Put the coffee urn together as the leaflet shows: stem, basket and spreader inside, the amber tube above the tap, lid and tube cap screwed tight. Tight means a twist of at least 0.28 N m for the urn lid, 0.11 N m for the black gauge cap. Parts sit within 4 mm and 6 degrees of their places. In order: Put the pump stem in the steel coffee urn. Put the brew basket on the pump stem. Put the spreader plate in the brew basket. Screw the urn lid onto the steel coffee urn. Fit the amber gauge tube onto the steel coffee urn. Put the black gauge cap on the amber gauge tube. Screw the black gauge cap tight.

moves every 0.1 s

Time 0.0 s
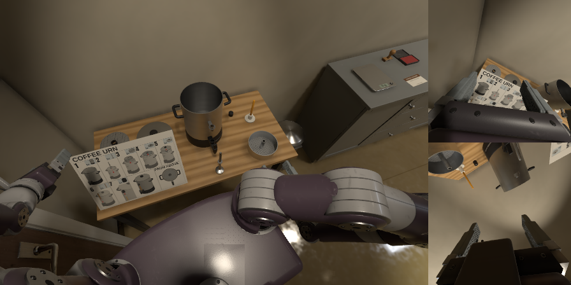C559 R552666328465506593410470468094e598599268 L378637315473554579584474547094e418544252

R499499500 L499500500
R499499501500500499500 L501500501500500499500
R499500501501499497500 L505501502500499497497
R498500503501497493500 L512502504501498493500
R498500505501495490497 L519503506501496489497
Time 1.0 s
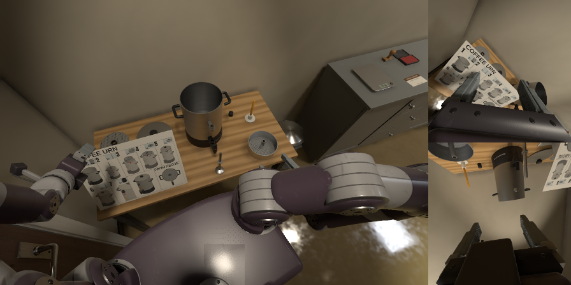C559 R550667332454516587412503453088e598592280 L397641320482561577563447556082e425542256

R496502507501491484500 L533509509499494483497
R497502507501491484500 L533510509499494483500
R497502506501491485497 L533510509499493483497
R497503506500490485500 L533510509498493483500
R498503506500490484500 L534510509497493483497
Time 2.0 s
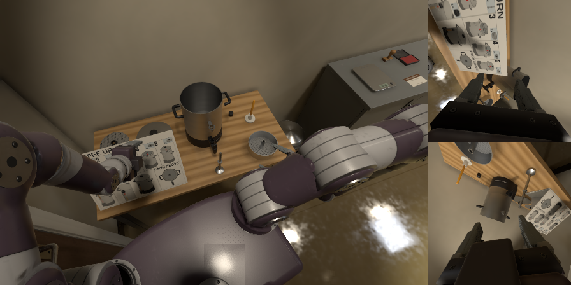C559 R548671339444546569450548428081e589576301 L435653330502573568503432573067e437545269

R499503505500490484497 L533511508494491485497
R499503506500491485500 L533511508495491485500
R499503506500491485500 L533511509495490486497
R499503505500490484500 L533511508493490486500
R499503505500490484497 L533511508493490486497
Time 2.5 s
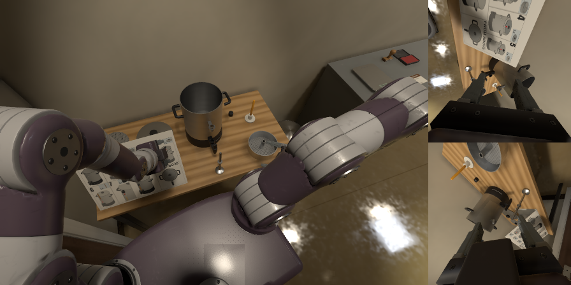C559 R547674342449564558485559421075e580568309 L455660335510580559468446578058e446548276

R499503505500491485500 L532511508493489487500
R499503506500491485500 L531511508493489488497
R500503506501490485500 L531512507493489488500
R500503506501490485497 L531512507493488489497
R500503505501490485500 L530511507492487490500
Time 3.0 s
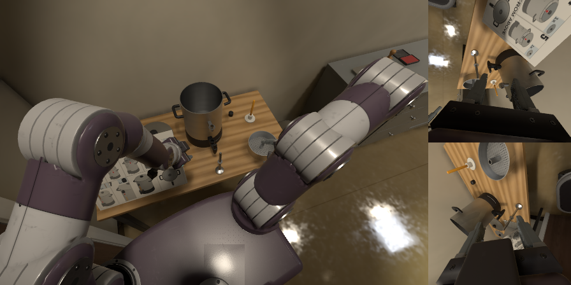C559 R548676346460577550517560422072e571563314 L473667340514585551441466573052e455553283

R500502505500490485500 L530511508492487490497
R499502506500490485500 L529512508492488490500
R499503506500489485497 L529513507491487491500
R500503505500489485500 L528513507491487492500
R500502505500489485500 L528514507491486493495
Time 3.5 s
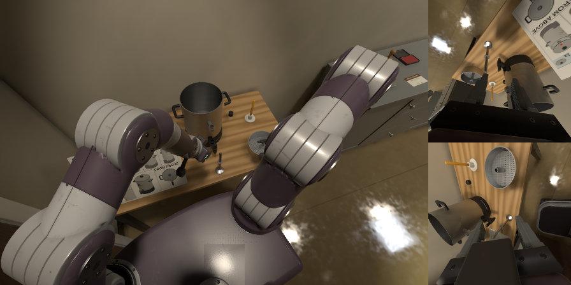C559 R548678349474586544549551429069e560560318 L489674344516590540420489559044e464561289

R500502506500489486500 L525513507492486494500
R500502506500489486496 L522513507493488495500
R500502505499489486500 L522515508495492496500
R500503505498488486500 L524519509497497498500
R500503505498488486500e479503495 L520521509e509514507
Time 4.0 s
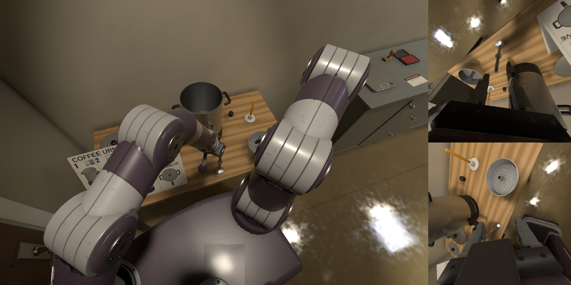C559 R548681353489592538575533443065e549559319 L501684349517593532411500546044e473571295

R500502505498488486497 L514521508501502500500
R500502504497488487500 L507515505
R500502504496488488500 L502506502
R499502505496488488500
R500502504495488489500 L499500500
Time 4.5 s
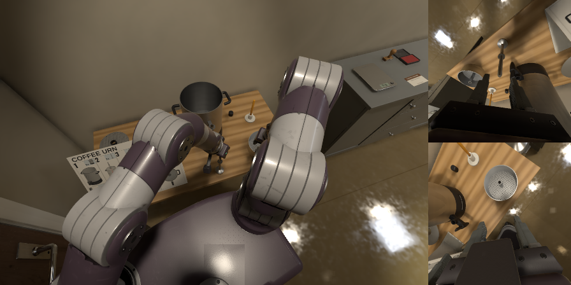C559 R549682356502595532591512460062e539562315 L504689351517593532412500547044e476577298

R500502503496490491500
R500502504497492493497
R499503505498495496497
R498505507499497499497
R498504506500499500497
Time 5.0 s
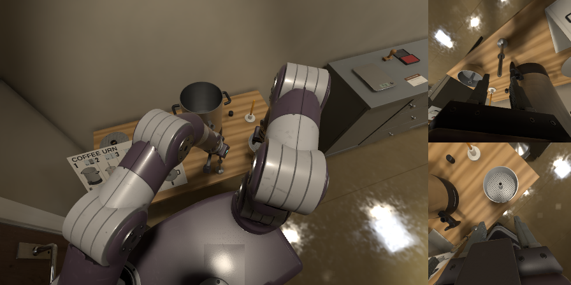C559 R549685360508596528596500472062e536566316 L504689351517593533412500547044e476578299

R499501503500500500497
R499498500501500500497
R499498498
hold
hold
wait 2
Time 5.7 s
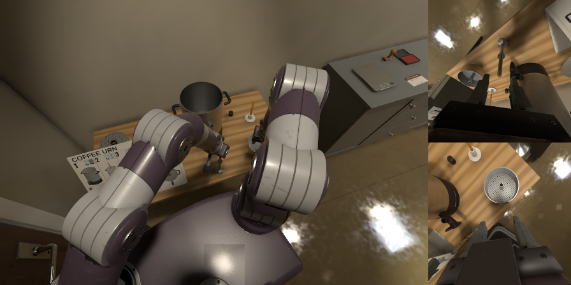C559 R548685360508596528596500472059e536566316 L504689351517593533412500547044e476578299

hold
R499498498 L499498498
hold
hold
hold
L499502499
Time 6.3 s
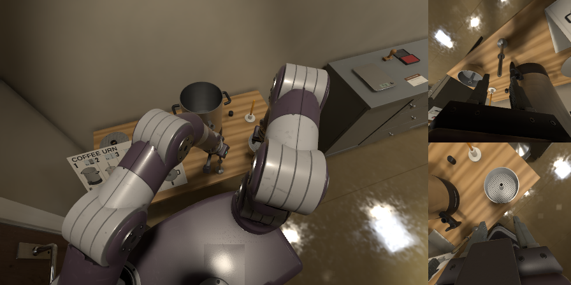C559 R548684360508596528596500472059e536566316 L504689351517593533412500547044e476577298

L500507499
L501513500
L501518501
L502520502
L502519503
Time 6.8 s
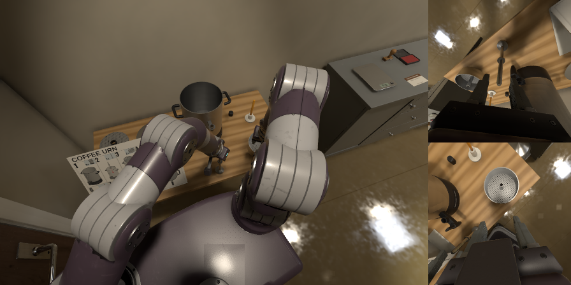C559 R548684360508596528596500472059e536566316 L505697352517593532412500547044e477585301

L502514503
L501508502500500499500
hold
L499500499
hold
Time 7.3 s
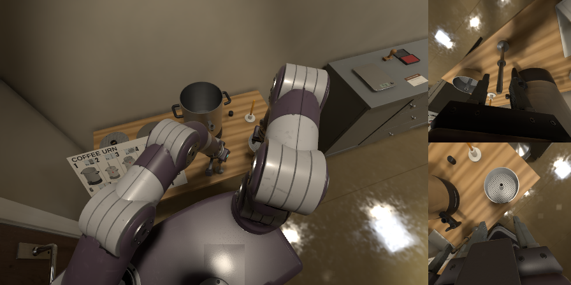C559 R548684360508596528596500472059e536566316 L506702353517593532412500547044e478589302

L499499499500500500462
hold
hold
hold
hold
hold
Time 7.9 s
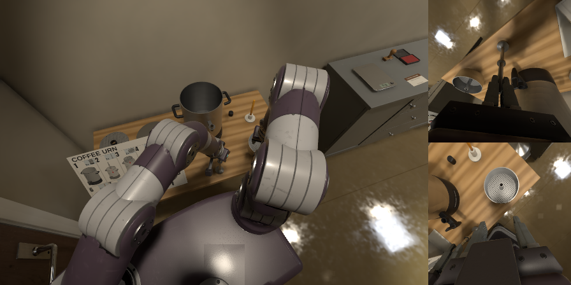C559 R548684360508596528596500472059e536566316 L506702354517593532412500547011e477589302

L500493499
L499485498
L495473496500499500500
L491462493
L485455488500498500500
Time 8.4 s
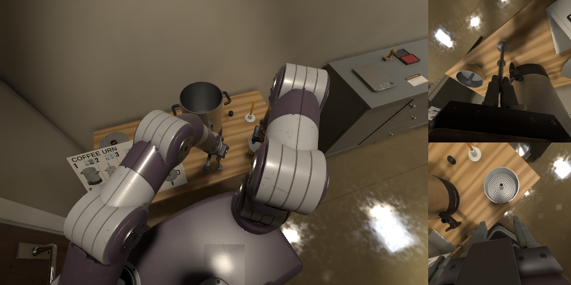C559 R548685360508596528596500472059e535566316 L503688351517593533411500546011e475579299

L479454483500498500500
L475454480500497500500
L473456480500497500500
L472457479500496500500
L472457478500496500500
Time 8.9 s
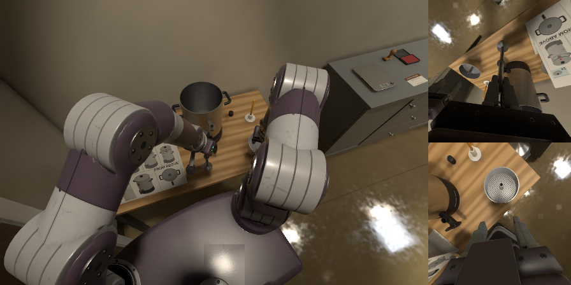C559 R548685360508596528596500472059e536566316 L490664341516592535408501540011e465555286

L471457478500496501500
L470458478499495501500
L470458478499495500500
L472458479500495500500
L474461481500495500500
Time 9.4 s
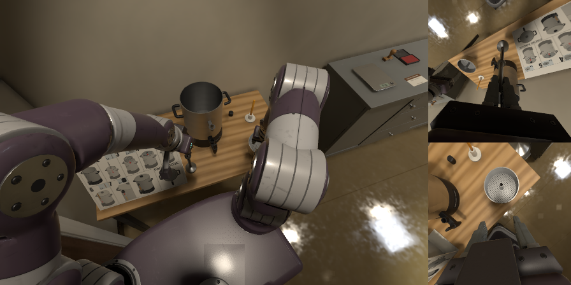C559 R548684360508596528596500472059e536566317 L475641329513592536405501532011e453538266

L477466483500495501500
L484475488
L490484493500498500500
L496492497
hold
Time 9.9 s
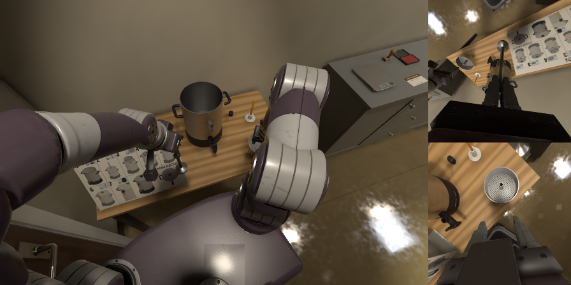C559 R549684360508596528596500472059e536566317 L469632325511592536404500528011e448533254

L499499499
hold
B501500499
B505497493
R499499499 B513492481
B522486467
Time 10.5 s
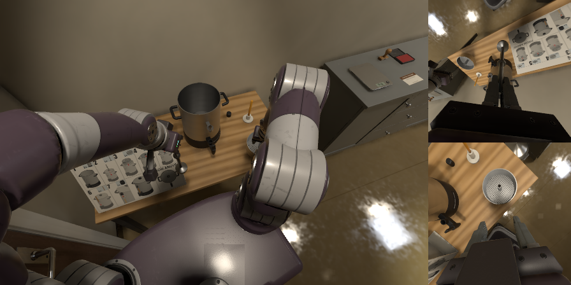C559 R549684361508595529596500472059e536566318 L469631326511592537404500528011e448533256

R500501503499500500500 B530480455
B536475444
B541472436
B545469430
B547467427
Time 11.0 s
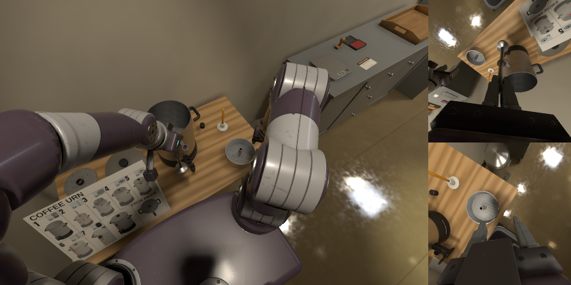C559 R549684360508596528596500472059e536566317 L469631325511592537404500528011e448533254

R501500500 B547467427
B545468430
B542471436
B537475444
B530480453
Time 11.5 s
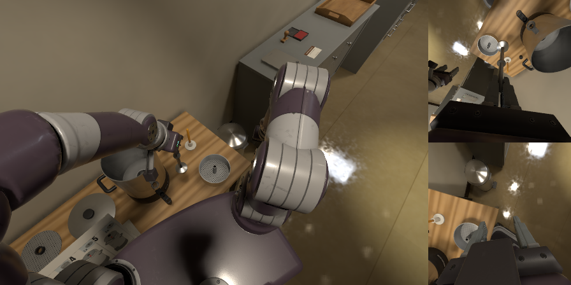C559 R549685359508596528596500472059e536566315 L469632325511593536404500528011e448532252

B523485465
B514491479
hold
hold
R498498497 L499498496 B500500500
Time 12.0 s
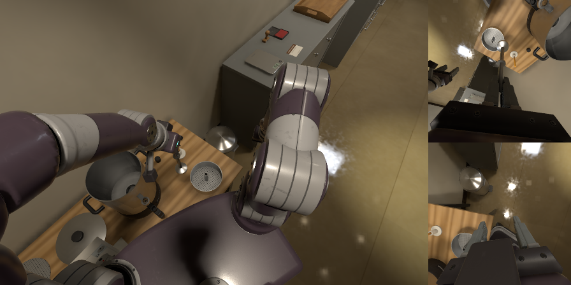C559 R548684359508596528596500472059e536566315 L468632324511593536404500528011e447532252

R495500497500499500500 L498494499
R489503498500496500500 L495488502500499500500
R479505493500493500500 L485480501500495500500
R473505488500492500500 L477475497500493500500
R481503490501494500500 L482482496500495500500
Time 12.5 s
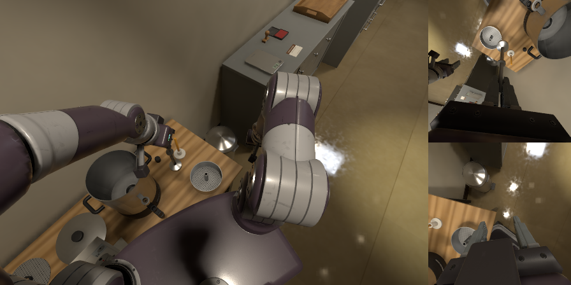C559 R540686357506596528598500481059e531568311 L463624324509593537403501522011e445531247

R492500495
hold
L501500501
hold
R499500499
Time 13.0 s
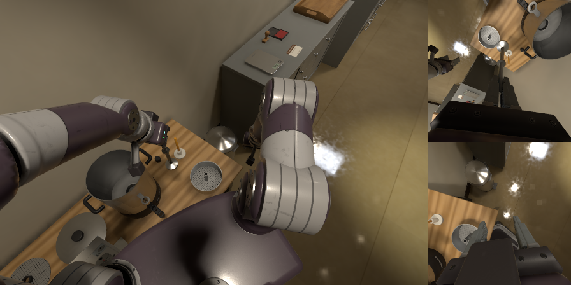C559 R539687356505595529599500483059e531568311 L461622325508593537402500520011e445531246

R496500497500499500500 L495497498500499500500
R480505491500493500500e494502502 L477491497500493500500
R463511484500486500497e487500511 L458485496499487500500e497499493
R455514481500483499500e482501521 L447489495499483500500e497499494
R456516480500482499496e479503528 L444498495500482501500e497500496
